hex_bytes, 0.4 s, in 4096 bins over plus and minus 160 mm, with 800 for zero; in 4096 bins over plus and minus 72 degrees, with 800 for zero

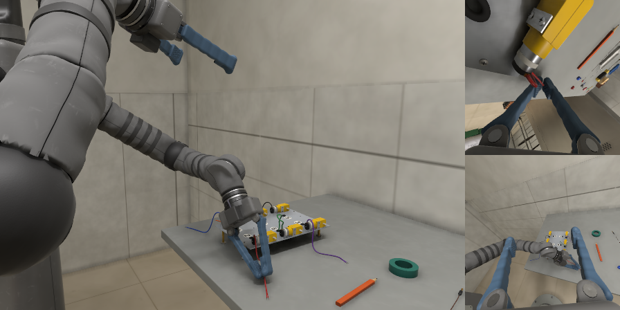R -60 -76 657, 51 35 79, 79 17 -59, 124. L 66 375 669, 34 77 -55, 76 -57 -33, 1. Camera 402, 0 17 99, 100 0 0

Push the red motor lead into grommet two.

8008008008008008000007F48027CC80180183BFFF
